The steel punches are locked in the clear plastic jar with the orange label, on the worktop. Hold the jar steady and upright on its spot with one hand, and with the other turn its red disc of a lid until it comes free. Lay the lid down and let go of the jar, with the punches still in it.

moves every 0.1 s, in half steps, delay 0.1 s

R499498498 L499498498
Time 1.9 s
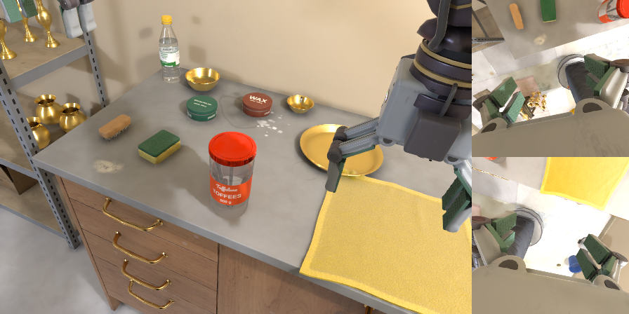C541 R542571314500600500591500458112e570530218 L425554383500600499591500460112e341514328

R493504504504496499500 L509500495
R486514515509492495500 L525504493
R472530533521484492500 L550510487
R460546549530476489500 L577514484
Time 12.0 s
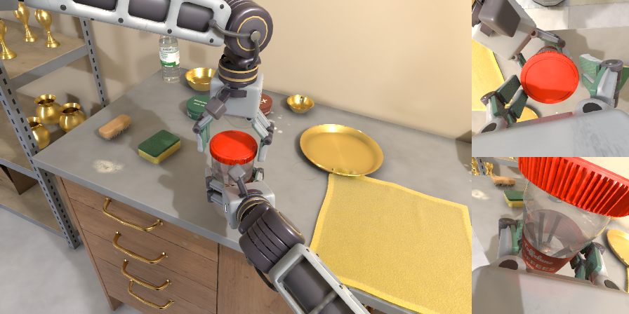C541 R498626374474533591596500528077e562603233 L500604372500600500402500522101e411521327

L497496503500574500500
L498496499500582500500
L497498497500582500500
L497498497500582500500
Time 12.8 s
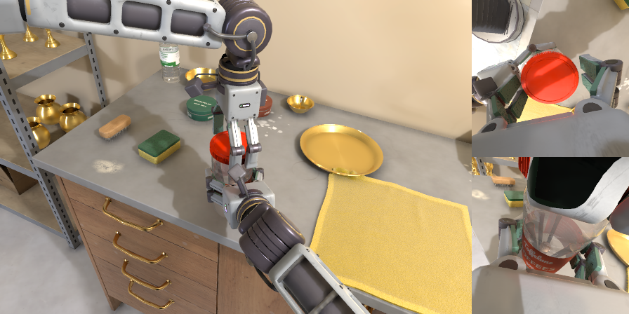C541 R498626374474533590596500528077e562603233 L500604373500600500476500597101e406530335

L498496499500582500500
L498498499500582500500e507516504
L498500499498582501500
L498498499500580500500
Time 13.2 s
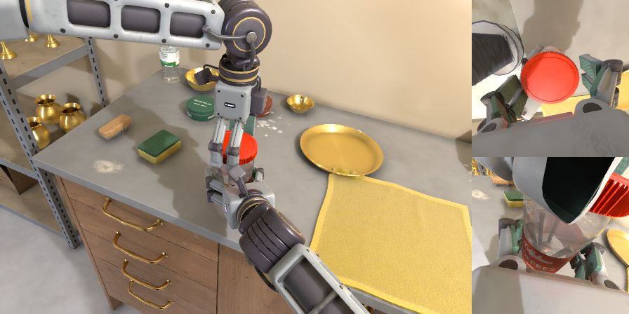C541 R498626374474533590596500528077e562603233 L500605373500600500542500591101e405533336

L496496501500580500500
L496496499500582500500
L498498499500584500500
L498498499500582500500e507512502
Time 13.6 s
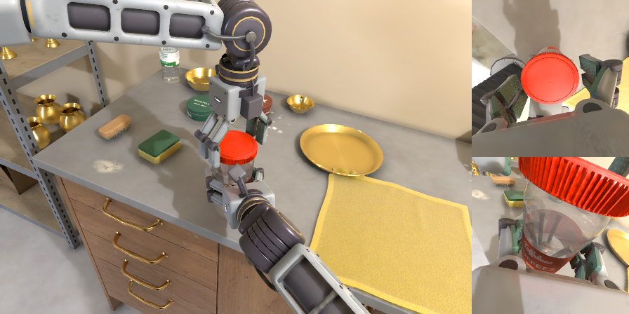C541 R498626374474533590596500528077e562603233 L500605373500600500581500558101e404535337

L498498499500580500500
L498498499500582500500
L495500497501582502500
L496498499500572500500
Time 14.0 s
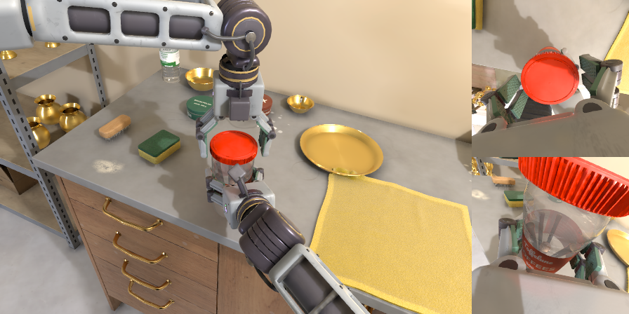C541 R498626374474533590596500528077e562603233 L500605373500600500600500502101e404537338

L498496499500562500500
L498496499500546500500
L498498499500528500476
L496498499500514500500
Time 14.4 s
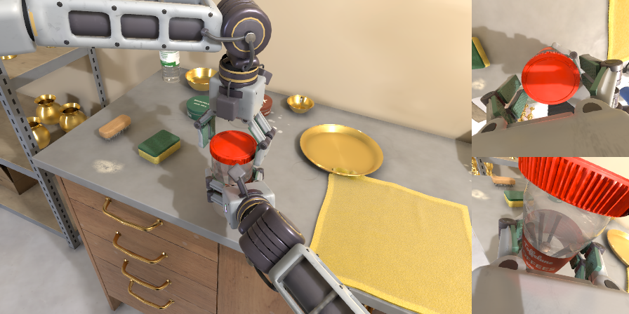C541 R498626374474533590596500528077e562603233 L500605373500600500589500455101e404539339

hold
L496496499500486500500
L496498499500466500500
L498496499500442500500e512492492
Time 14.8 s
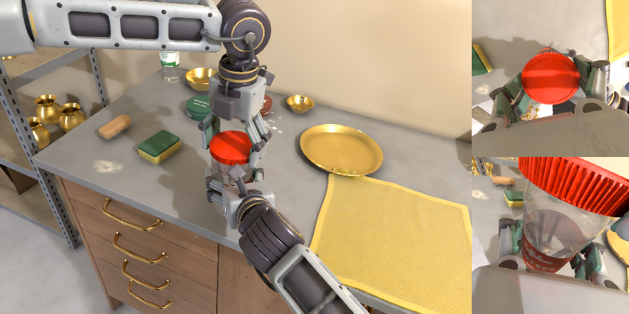C541 R498626374474533590596499528077e562603233 L500605373500600500591500458087e403539339

L498496499500424500500
L498496499500416500500
L498496499502414499500
L498496499502414499500
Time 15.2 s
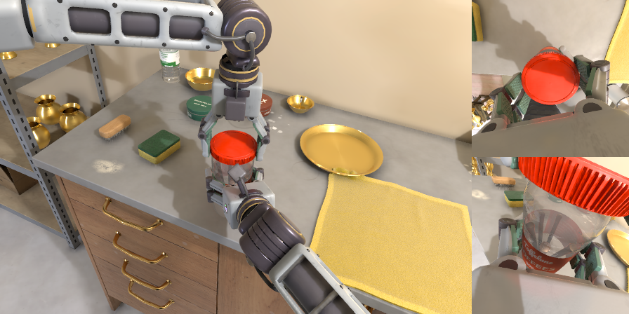C541 R498626374473533590596500528077e562603233 L500605373500600500600500503087e404537338

L498496499502416499500
L498496499501414498500
L498496499501414498500e508490493
L498496499501416498500
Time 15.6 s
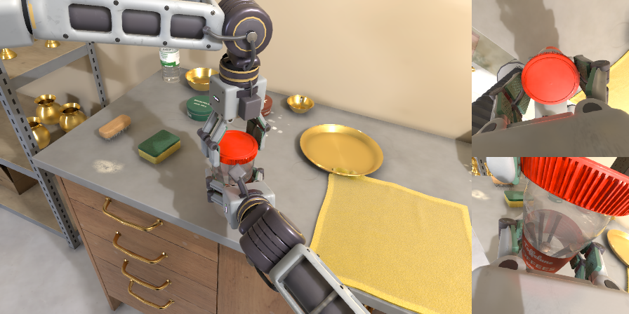C541 R498626374473533590596500528077e562603233 L500605373499600500575501567087e405534337

L498496499501416498500
L498496499501414498500
L498496499501414498500
L498496501501416498500e512490492
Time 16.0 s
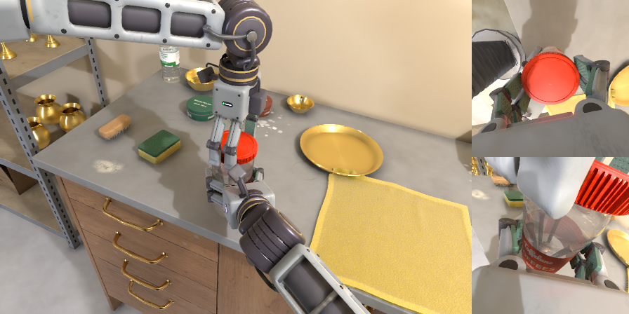C541 R498626374473533590596500528077e562603233 L499604373499600499530501595087e405533336

L498496501502414499500
L498496501502414499500
L498496499504414499500
L498496499504416499500
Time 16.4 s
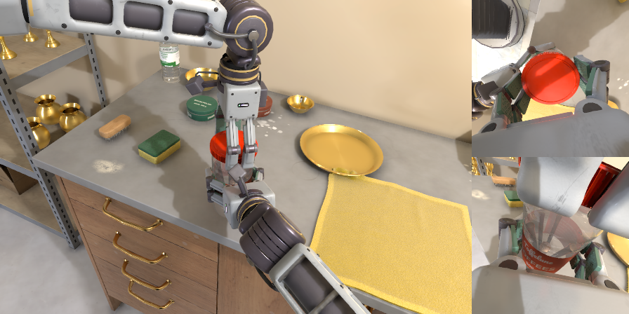C541 R498626374473533590596500528077e562603233 L500604372499600499462501592087e407529334

L498496501502416499500
L498496501502416499500
L496496501504416499500e511488488
L496496499504424499500
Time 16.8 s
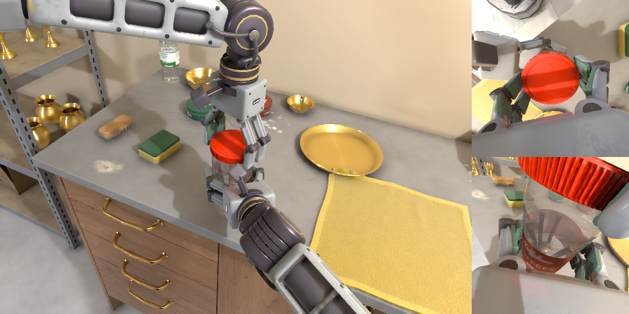C541 R498626374473533590596500528077e562603234 L500604372499600499420500560087e408528333

R497502497500500500500 L496496499502436499500
L498496499500460500500e506514505
L496496499500482500500
L496492499
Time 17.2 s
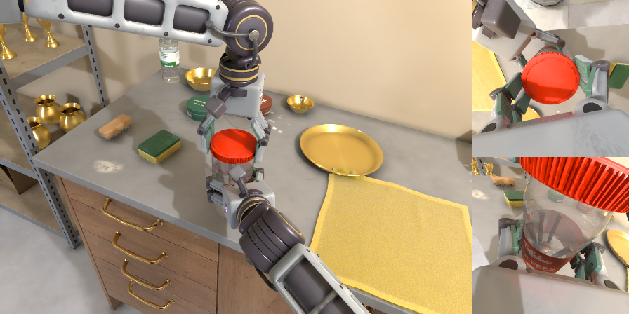C541 R498626374473533591596500528077e562603234 L500604372500600500402500518087e408526332

L496484499
hold
R498502499
L498498499
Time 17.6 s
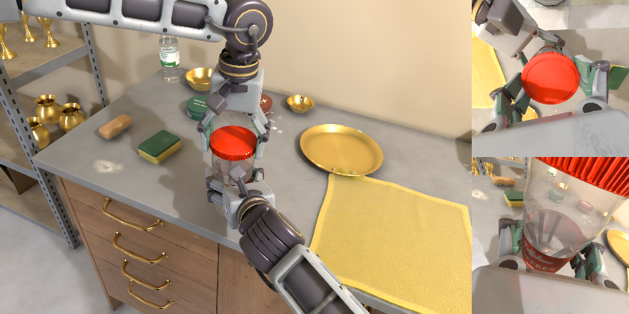C541 R498626374473533591596499528077e562603233 L500602373500600500401500517087e407525332

hold
L496494499
L490478501500496500500
L477462507500490500500
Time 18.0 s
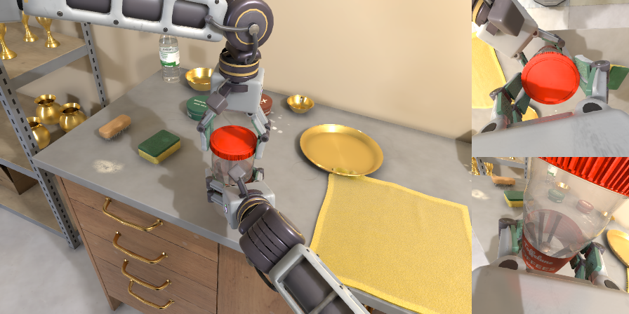C541 R498626374473533591596499528077e562603233 L499602373500600500401500517087e408526332

L447464518500486500500
L417480528500486500500
L400502535499486498500
L400520535500488500500e421510529
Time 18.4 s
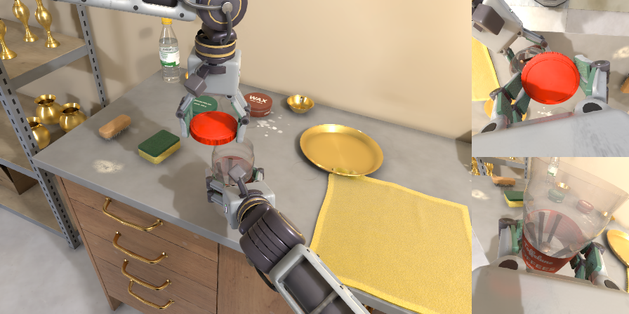C541 R498626374473533591596499528077e562603234 L488596377500600500400500507087e399521333

L409542533498490501500e428528531
L421558529498490501500e443532527
L438576522500490500500e458542527
L453586516501492502500e470554525
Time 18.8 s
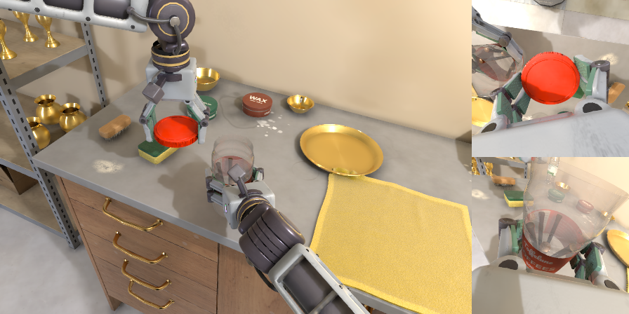C541 R498626374474533591596499528077e562603233 L470606384500600499400500499087e382523339

L467598509501494502500
L481602506
L490602503e508560519
L494598500e506570519
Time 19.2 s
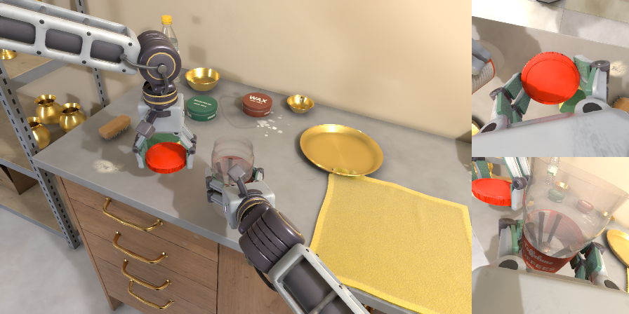C541 R498626374474533591596499528077e562603233 L464628386499600500400499496087e378533343

L496578499
L498554499
L499532498
L499520498
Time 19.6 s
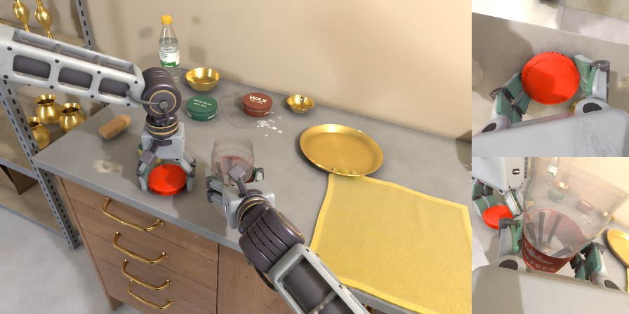C541 R498626374474533591596499528077e562603233 L463643386499600500400499496087e379544346

L498510499
L498508499500498500500
hold
hold
L496504499500498500524
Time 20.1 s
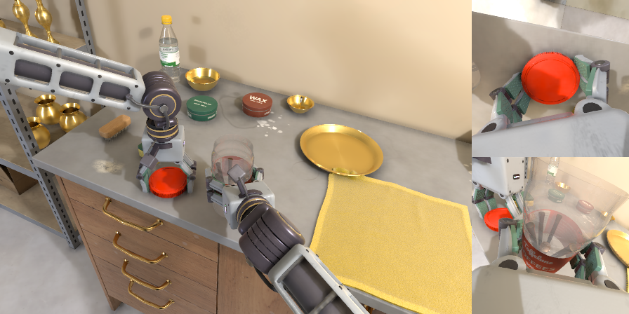C541 R498626374474533591596499528077e562603233 L463644386500600500400500496087e379545346

R498502499498500501535 L496500499
R498500499 L496496499
R499494498 L498488499
R498490494 L497476497
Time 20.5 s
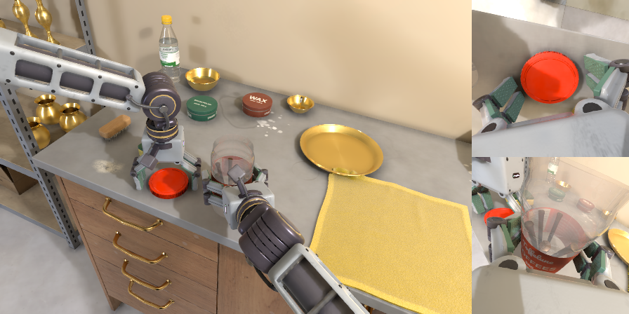C541 R498627375474534590596500528110e562603234 L463644387500600499400500495111e378545346

R499494490 L496462495
R502496479 L494440493
R507496467 L490422495
R515494446 L481412491
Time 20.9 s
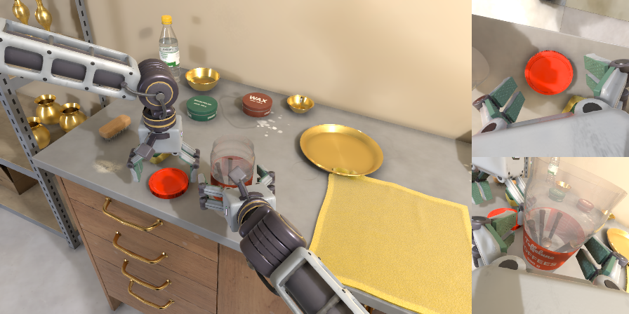C541 R499626372474534590596500528112e563602232 L462636386500600500400500495111e376542346

R519490428 L473414487
R521482421 L466420483
R519474422 L461426482
R518466426 L464444485e469472488
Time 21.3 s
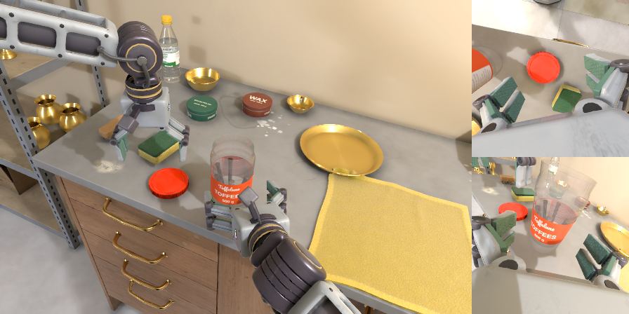C541 R503623357474534590596500528112e567599219 L457619384500600500400500495111e368533344

R516460433 L472464489
R513460450 L484482494
R506470469 L495492497
R502482487
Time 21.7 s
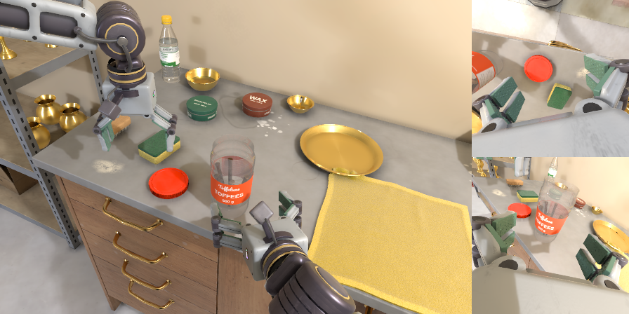C541 R507616345474534590596500528112e572591206 L452612382500600500400500495111e362529341

hold
L498498499
hold
hold
hold
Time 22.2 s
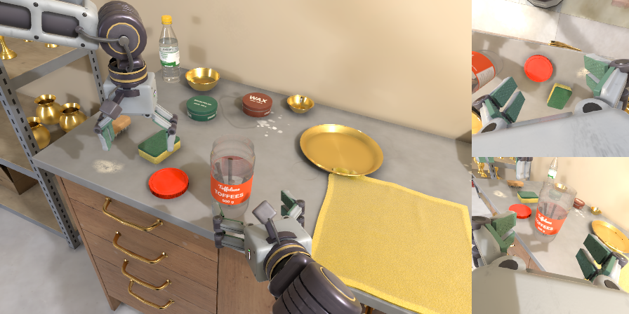C541 R507615344474534590596500528112e572589205 L452612382500600499400500495111e362529341

hold
R499496498 L499498498
hold
R499496496
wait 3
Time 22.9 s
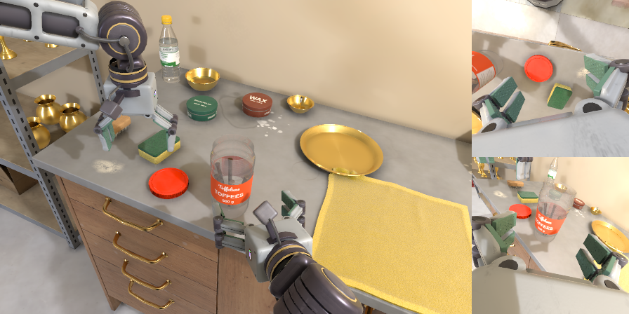C541 R507615344474534590596500528112e572588204 L452612382500600499400500495111e362529341

hold
hold
hold
hold
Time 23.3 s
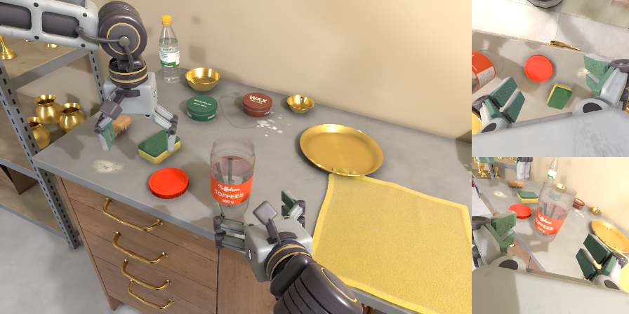C541 R507615344474534590596500528112e572588204 L452612382500600499400500495111e362529341

hold
hold
hold
hold
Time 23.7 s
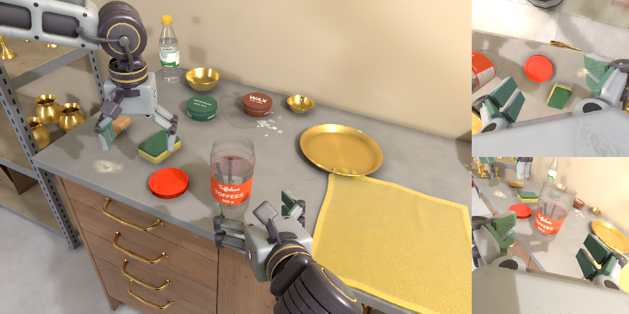C541 R507615344474534590596500528112e572588204 L452612382500600499400500495111e362529341

done
